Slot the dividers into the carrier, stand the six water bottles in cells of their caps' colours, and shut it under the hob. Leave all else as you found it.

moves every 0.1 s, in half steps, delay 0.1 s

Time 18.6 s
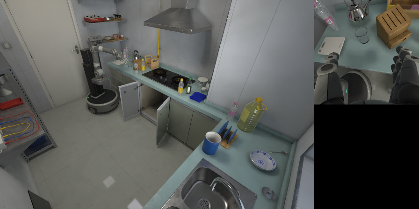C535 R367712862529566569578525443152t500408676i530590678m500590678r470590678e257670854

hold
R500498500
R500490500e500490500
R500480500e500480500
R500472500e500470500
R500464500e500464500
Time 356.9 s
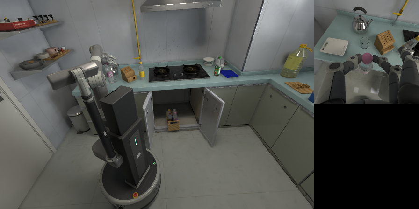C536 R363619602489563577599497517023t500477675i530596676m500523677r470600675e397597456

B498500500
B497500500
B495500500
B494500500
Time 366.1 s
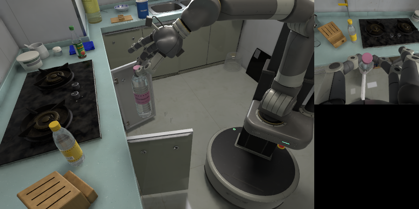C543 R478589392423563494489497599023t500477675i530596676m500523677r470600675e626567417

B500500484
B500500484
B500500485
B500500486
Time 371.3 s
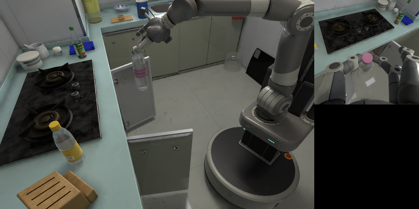C543 R471599446426564520524497597023t500477675i530596676m500523677r470600675e620567422

R469584491500504498500
R466594494500502498500
R464604496499500496500
R465610498499498496500
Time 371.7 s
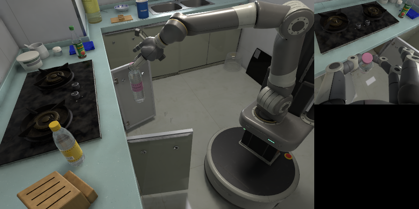C543 R462623445428566522526497597023t500477675i530596676m500523677r470600675e610569418

R469614499499498496500
R474614502499496496500
R476614504499494496500
R485616506500492498500
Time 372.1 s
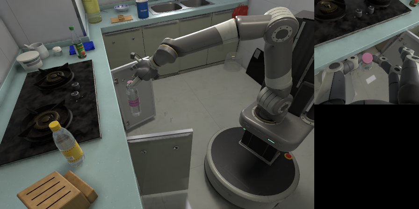C543 R455650445430568519523496597023t500477675i530596676m500523677r470600675e597573415

R492618508500492500500
R498616511500494502500
R505616511501494504500
R512618514501494504500
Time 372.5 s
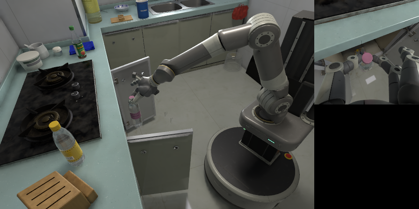C543 R454673447429568516518496598023t500477675i530596676m500523677r470600675e589576417

R517618519499494504500
R521616520499496506500
R522614522501496506500e447538546
R521612520501496504500e444546540
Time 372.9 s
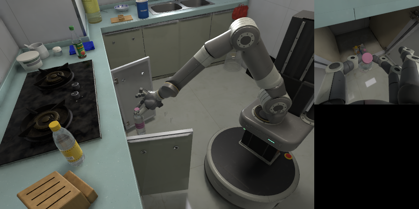C543 R458704451425565514515496599023t500477675i530596676m500523677r470600675e575585430

R520608522499496504500e445552544
R518598522e447554544
R515590521
R511578518500498500500
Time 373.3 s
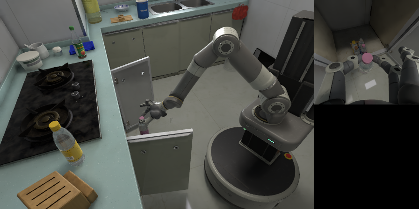C543 R461724456424564512513497599023t500477675i530596676m500523677r470600675e565594438

R506564515
R505546511500498500500
R504532507
R503520505
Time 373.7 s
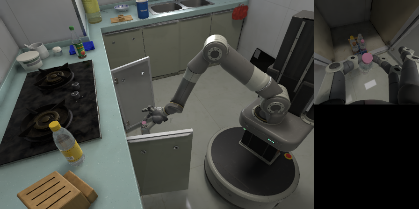C543 R462738459424564511512497599023t500477675i530596676m500523677r470600675e558604444

R500512502
R500506500
hold
hold
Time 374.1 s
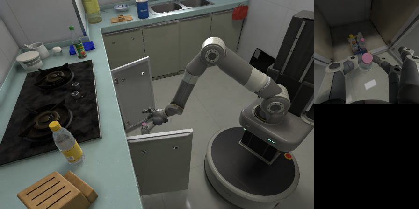C543 R462741459424564511512497599023t500477675i530596676m500523677r470600675e555607445

hold
hold
hold
R502496501
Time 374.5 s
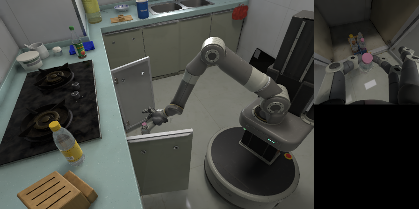C543 R462741459424564511512497599023t500477675i530596676m500523677r470600675e556607445

R503494503
hold
hold
hold
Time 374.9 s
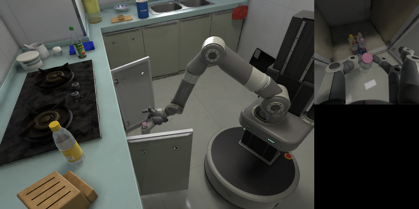C543 R462741460424564511512497599023t500477675i530596676m500523677r470600675e556607445

hold
hold
hold
hold
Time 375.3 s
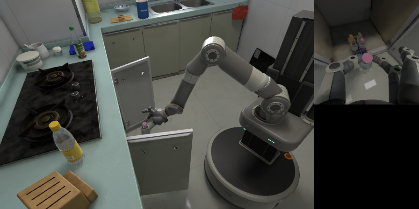C543 R462741460424564511512497599023t500477675i530596676m500523677r470600675e556607445

hold
hold
hold
hold
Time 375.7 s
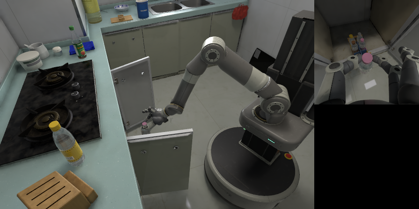C543 R462741460424564511512497599023t500477675i530596676m500523677r470600675e556607445

hold
hold
hold
hold
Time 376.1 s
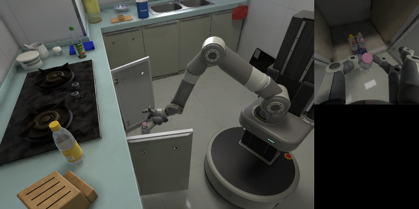C543 R462741460424564511512497599023t500477675i530596676m500523677r470600675e556607445

hold
R495498497
R486498495
R480498493
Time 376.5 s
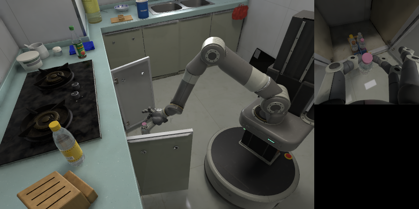C543 R461741459424564511512497599023t500477675i530596676m500523677r470600675e556607445

R475500490
R461502485
R448504480
R437502476
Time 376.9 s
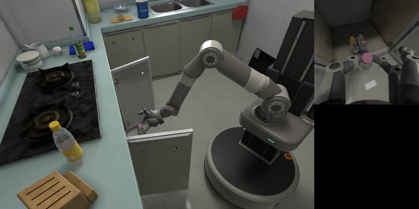C543 R452742456424564511512497599023t500477675i530596676m500523677r470600675e552611442

R432504473502500500500
R430504474
R430504474
R437506476
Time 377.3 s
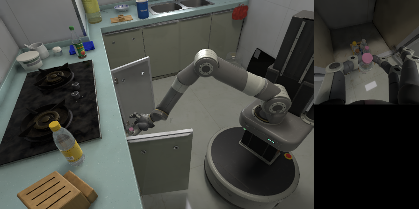C543 R436744450424565511512496599023t500477675i530596676m500523677r470600675e546619435

R446510480
R459510485
R473512490
R482518494
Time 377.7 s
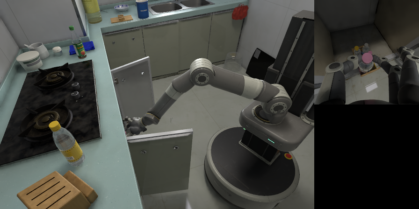C543 R426747446424565511512496599023t500477675i530596676m500523677r470600675e541627431

R491526496e487530489
R500530498
R504530499
R505530503
